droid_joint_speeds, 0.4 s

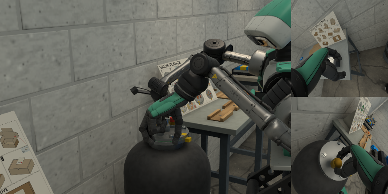R joints 110 21 -114 88 -97 103 -33, 522 -137 73, 1 -1 -100, 12 -99 1, 34, tips 13 21 124, 24 71 125, 7 71 125, -10 42 56, -22 42 51. L joints 136 114 -96 137 82 -91 31, 339 400 231, 0 -1 -100, -99 -17 0, 44, tips 15 -17 125, 24 -76 125, 6 -77 125, -10 -40 66, -22 -39 60. Torso joints 249. Base. Camera 90 1193 567, 34 -91 -26, -94 -34 -3

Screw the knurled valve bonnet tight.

[-0.13, -0.38, -0.12, -1.10, 1.05, 0.32, 1.19, 0.80, 0.006, 0.001, 0.000, 0.000, 0.000, 0.000, -0.001, -0.003, -0.002, 0.001, 0.003, -0.001, 0.000, 0.000, 0.000, 0.00, 0.00, 0.01, 0.00, 0.00, 0.00, 0.00, 0.54, 0.000, 0.000, 0.000, 0.000, 0.000, 0.000, 0.000, 0.000, 0.000, 0.000, 0.000, 0.000, 0.000, 0.000, 0.000, -0.002, 0.000, 0.000, 0.000]
